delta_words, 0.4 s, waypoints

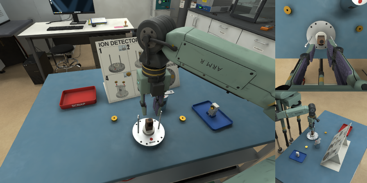R 44 339 311, 0 100 0, 98 0 22, 31. Base. Head -9 40. Camera 489, 0 64 77, 100 0 0

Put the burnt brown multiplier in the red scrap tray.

R down 63 tipaway 0 B500500500 E500500
